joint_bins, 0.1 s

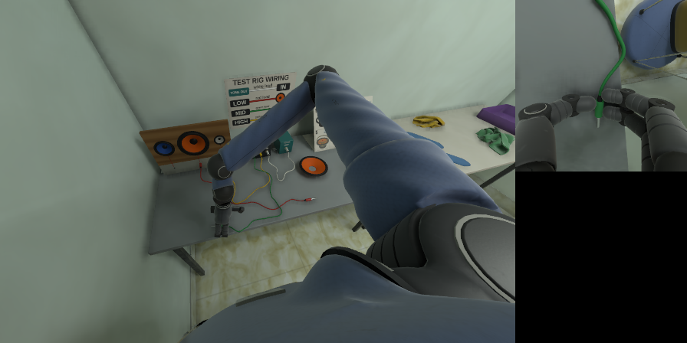R joints 89 29 -120 126 -56 -18 24, 512 -38 3, 0 16 -99, -91 40 7, 8, tips 0 -19 158, 15 10 159, -15 13 160. Torso joints 756. Base. Head -25 48. Camera 127 -38 770, 61 -28 -74, -42 -91 0

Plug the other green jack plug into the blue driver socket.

128 128 128 128 128 128 128 0 128 134 124 128 123 126 128 124 125 128 128 128 128 128 128
